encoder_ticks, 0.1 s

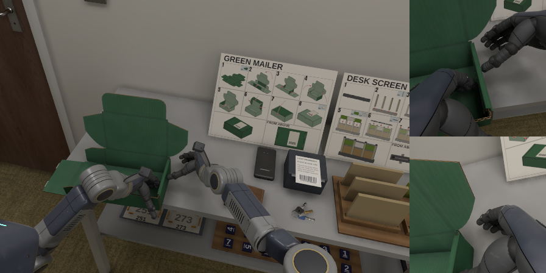R joints 58 95 -100 88 111 -25 54, 606 -164 806, 10 80 -60, 96 -22 -14, 83, tips 16 0 125, 21 99 125, 4 99 126, -12 99 122, -28 99 105. L joints -14 48 -31 94 13 -94 68, 498 -120 781, -3 -50 -87, -99 -10 9, 96, tips 16 12 123, 21 -98 126, 4 -106 126, -11 -108 121, -28 -104 102. Torso joints 341. Base. Camera -58 -279 1568, 73 4 -68, 12 -99 6
2704,3124,906,3047,3309,1764,2661,83,16,0,125,21,99,125,4,99,126,-12,99,122,-28,99,105,1884,2594,1699,3113,2194,974,2816,96,16,12,123,21,-98,126,4,-106,126,-11,-108,121,-28,-104,102,341,0,0,2048

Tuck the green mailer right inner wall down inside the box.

2708,3086,944,3048,3232,1732,2704,84,23,0,126,21,99,125,4,99,126,-12,99,121,-28,99,105,1892,2592,1687,3106,2214,984,2817,96,16,13,122,23,-91,127,5,-106,126,-14,-106,122,-28,-104,103,343,0,0,2048
